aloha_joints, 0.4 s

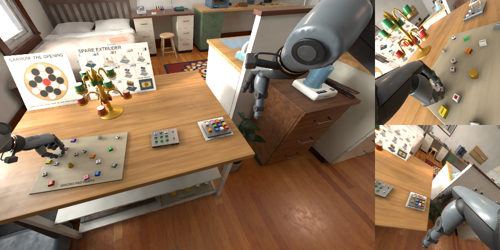R joints 58 70 -24 118 -110 97 -129, 493 -154 1142, 0 0 -100, 100 0 0, 96, tips 17 -13 122, 29 106 124, 6 107 125, -18 107 121. L joints -5 68 6 76 98 -57 -49, 477 603 827, 3 -4 -100, -92 39 -4, 2, tips 17 -32 123, 24 -57 125, 6 -44 74, -13 -40 66. Torso joints 649. Camera 130 6 1405, 69 5 -72, 7 -100 0
[-0.089, 1.188, 0.099, 1.331, 1.714, -0.999, -0.851, 0.02, 0.017, -0.032, 0.123, 0.024, -0.057, 0.125, 0.006, -0.044, 0.074, -0.013, -0.040, 0.066, 1.016, 1.224, -0.419, 2.065, -1.924, 1.697, -2.253, 1.00, 0.017, -0.013, 0.122, 0.029, 0.106, 0.124, 0.006, 0.107, 0.125, -0.018, 0.107, 0.121, 0.649]

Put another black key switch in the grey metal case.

[-0.109, 1.208, 0.118, 1.373, 1.717, -1.007, -0.821, 0.00, 0.018, -0.033, 0.123, 0.024, -0.055, 0.124, 0.006, -0.044, 0.073, -0.013, -0.040, 0.064, 1.015, 1.224, -0.419, 2.066, -1.923, 1.697, -2.253, 1.00, 0.017, -0.013, 0.122, 0.029, 0.106, 0.124, 0.006, 0.107, 0.125, -0.018, 0.107, 0.121, 0.649]
